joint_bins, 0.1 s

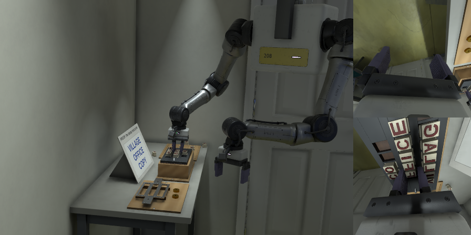R joints -39 33 11 108 34 -72 -29, 175 -455 90, 1 0 -100, 51 -86 0, 26. L joints 21 -1 -42 79 14 -96 41, 449 -2 138, 0 0 -100, 0 -100 0, 94. Torso joints 597. Base. Camera 1644 666 612, -78 -60 -19, -62 79 3

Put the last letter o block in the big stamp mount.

126 129 130 132 129 126 129 70 128 128 128 128 128 128 128 255 128 128 128 128
